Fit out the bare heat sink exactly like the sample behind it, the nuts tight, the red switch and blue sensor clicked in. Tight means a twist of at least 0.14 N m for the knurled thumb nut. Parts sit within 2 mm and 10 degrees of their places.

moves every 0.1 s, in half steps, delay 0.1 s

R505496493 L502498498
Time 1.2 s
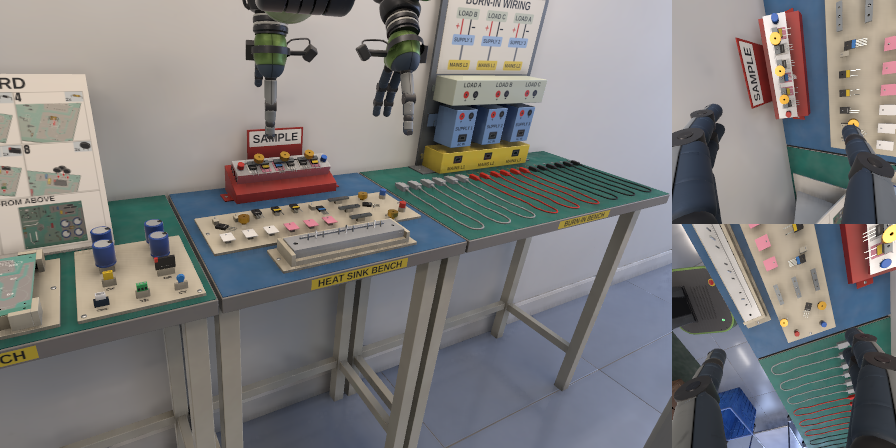C526 R535548464500600500478500598126t500425646i512574647m488574647e574464410 L473547470489588547519548414126t500575645i512426647m488426647e495492374

R498502500505496505500 L509502495502506500500
R489512509512488515500 L519510490506516501500
R482524514519474526500 L538520477512534503500
R479532513522458536500 L556530463517552504500
R477534509529442543500 L574536443521570506500
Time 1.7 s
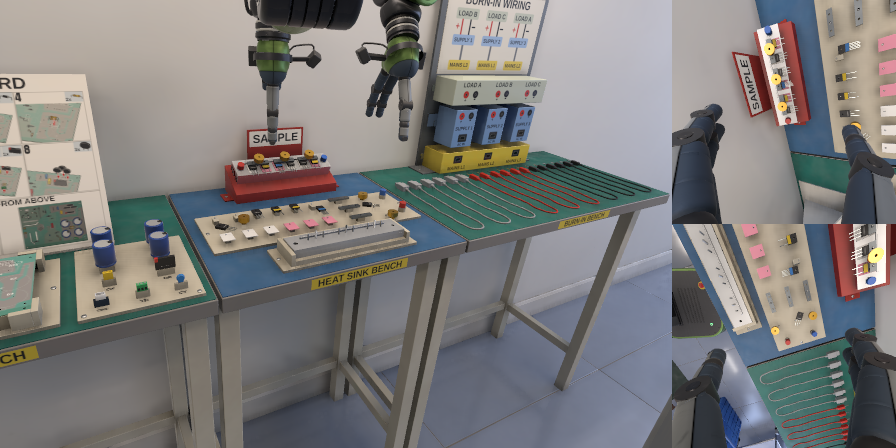C526 R532552467487599508466488593126t500425646i512574647m488574647e576472406 L479551468497585553504553415126t500575645i512426647m488426647e498498368

R476532505536430548500 L586538423523584507500
R481524494544420549500 L591534405523592511500
R488514483548414545500 L590526393522592516500
R500502468551410536500 L583516381520590518500
R513494454552410528500 L576510374516588520500
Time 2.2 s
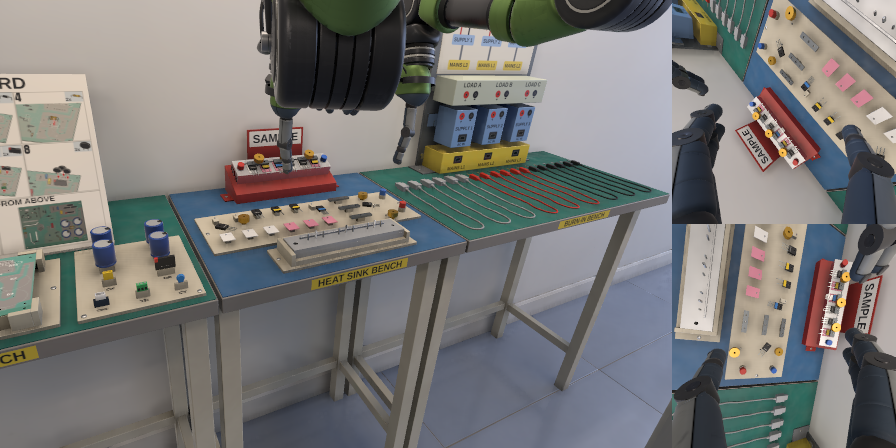C526 R527556466448584516432447551126t500425646i512574647m488574647e587494390 L498557448528577558450563441126t500575645i512426647m488426647e505512341

R526486445551414520500 L564504374515582522500
R533482438548420514500 L552498381513574523500
R534482444541434507500 L539494401510560519500
R529486454530450502500 L525494425506544515500
R521490471518470500500 L515496454503526510500
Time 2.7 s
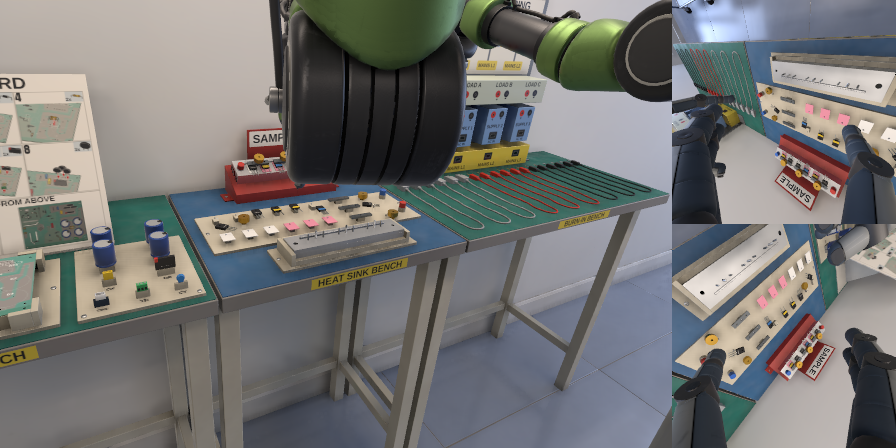C526 R533553454433573508426433489126t500425646i512574647m488574647e598508372 L508557424543578546419556481126t500575645i512426647m488426647e509517317

hold
hold
hold
R500498498502500500500
hold
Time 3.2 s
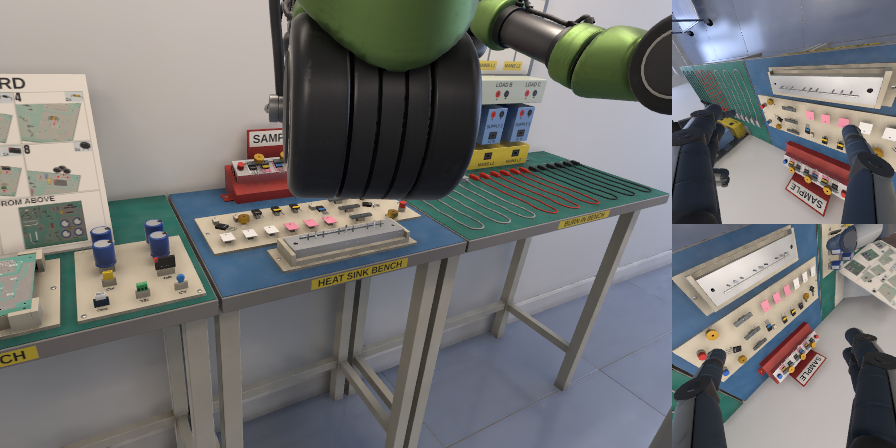C526 R534552453432573507427434482126t500425646i512574647m488574647e599509370 L509557421544578544417555486126t500575645i512426647m488426647e509517314

R502498496 L502498496
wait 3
L502498498
R502498498
hold
hold
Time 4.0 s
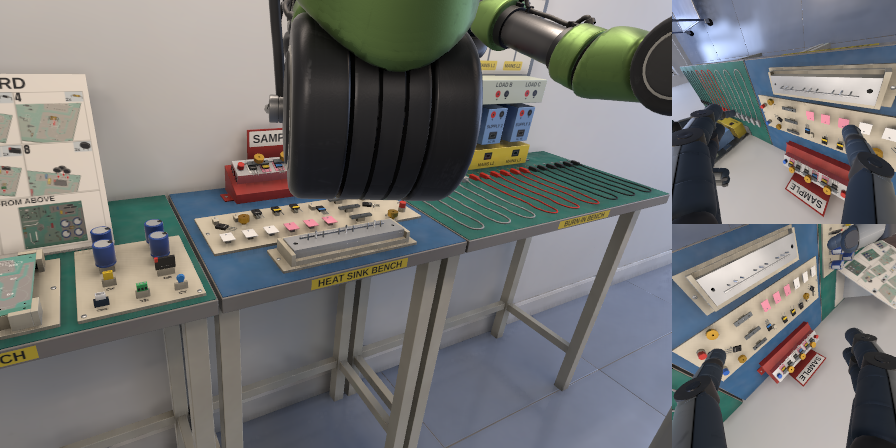C526 R534552452432573507427434482126t500425646i512574647m488574647e600509369 L509557421544578544418555485126t500575645i512426647m488426647e509517314

hold
hold
B503499503
B512498512
B524496523
B536495533
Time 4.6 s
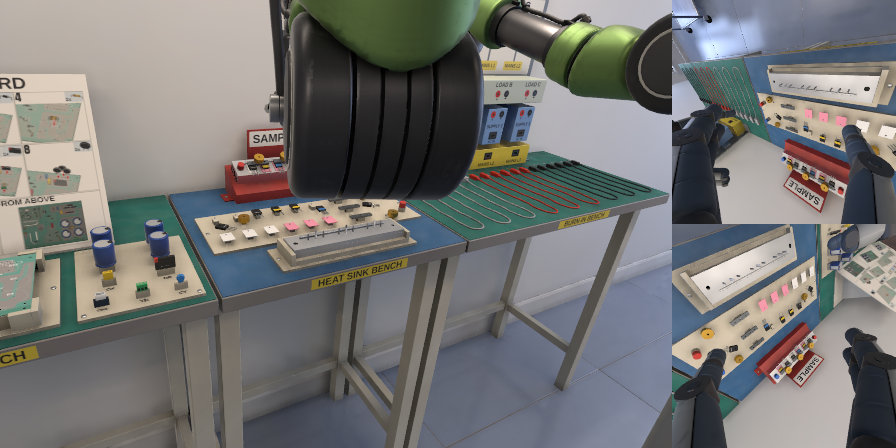C526 R529552454432573505428434479126t500425646i512574647m488574647e597509375 L505556423543578546418555483126t500575645i512426647m488426647e509517317

R497504508498500500500 B544494541
B549493546
B551493548
R502498496 B549493546
B543494542
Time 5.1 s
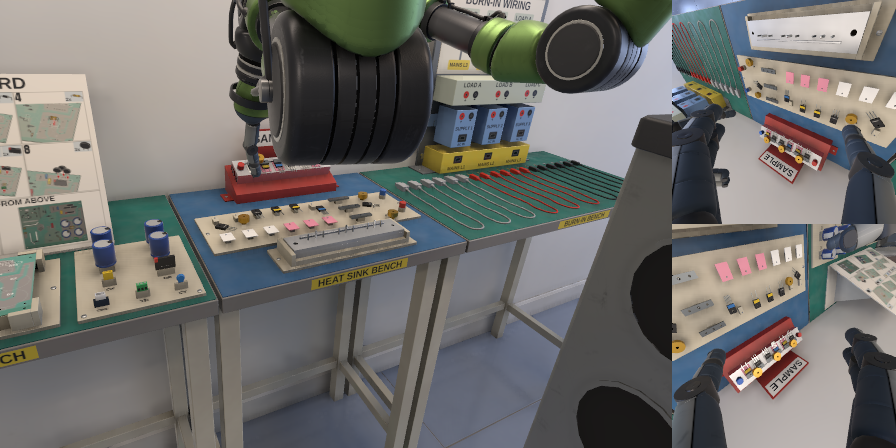C526 R502553473432573493432434468126t500425646i512574647m488574647e582509404 L484557438535578551422555470126t500575645i512426647m488426647e504517332

B535495534
B525496524
B512498512
hold
hold
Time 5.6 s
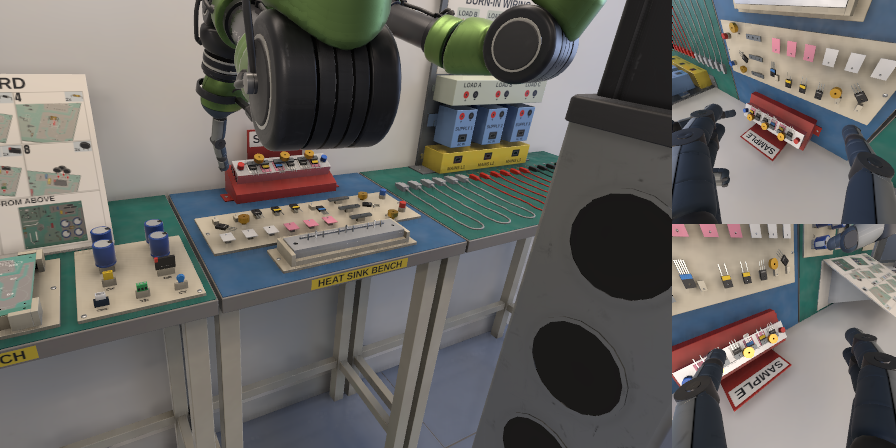C526 R488553479433573488434434463126t500425646i512574647m488574647e574509416 L473557442531578554424555464126t500575645i512426647m488426647e502517338

hold
hold
hold
hold
hold
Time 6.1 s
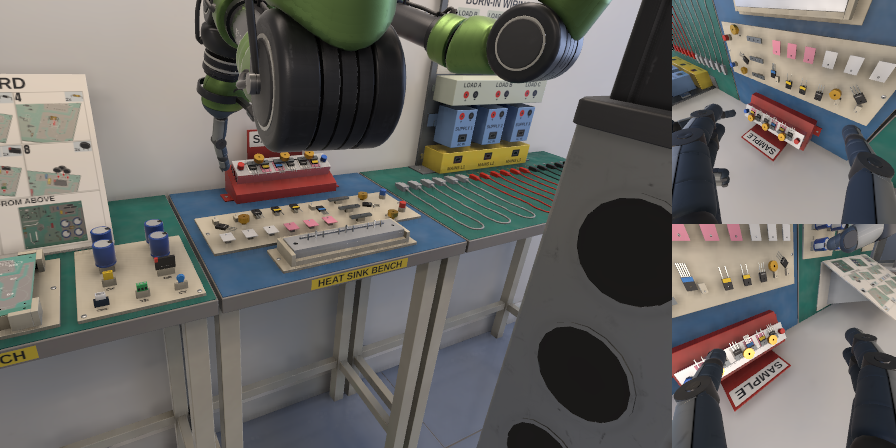C526 R488553478433573488434434463126t500425646i512574647m488574647e574509416 L473557442531578554424555464126t500575645i512426647m488426647e502517339

hold
hold
R502500498 L502500498
R502512500e498512502 L500512500e498514504
R500530500e498530502 L500530500e498532504
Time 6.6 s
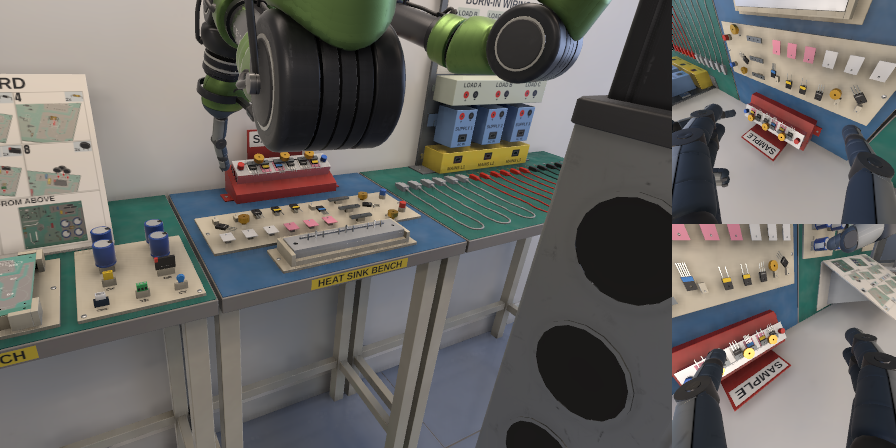C526 R489553478433573489434434463126t500425646i512574647m488574647e574509416 L473557442531578554424555464126t500575645i512426647m488426647e502517339

R500548500e498546502 L500548500e498548502
R500554500e498552502 L502554498e500552502
R502550498e498552502 L502550498e500552502
R502536498e498542502 L502538498e498544502
hold
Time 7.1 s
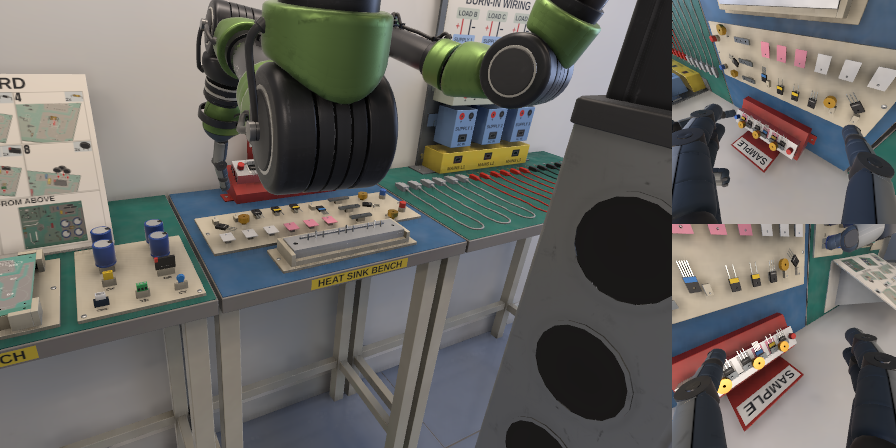C526 R489564478433573488434434463126t500425646i512574647m488574647e574520416 L473568442531578554424555464126t500575645i512426647m488426647e502527338

hold
hold
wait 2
R509502495504490500500 L504500498500510504500
R517504490510478499500 L506500499499522508500
R532510482520460496500 L508502499498540516500
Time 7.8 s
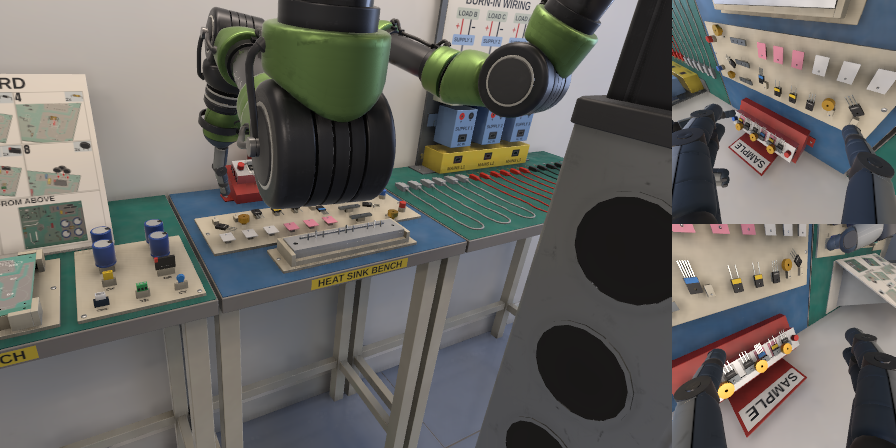C526 R489564478433574487435435460126t500425646i512574647m488574647e575521415 L473569442532579553423554466126t500575645i512426647m488426647e502529339

R548514478527444493500 L510504499495554525500
R566518476535430488500 L505506495492568531500
R578520479540420483500 L501506494490578537500
R589520483546416476500 L493506493489582540500
R595520489547414470500 L487506493487582544500
